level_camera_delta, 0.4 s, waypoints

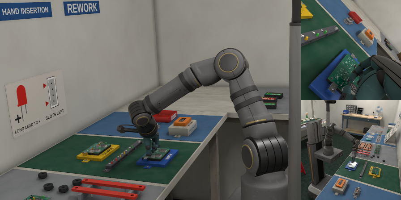R -28 497 1286, -1 100 5, 39 -5 92, 5, tips 15 26 91, 15 50 91, 5 37 57. Camera 527, -2 23 97, 100 7 0

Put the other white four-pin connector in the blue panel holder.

R482492561499441492499t500500500i500502500m500500505
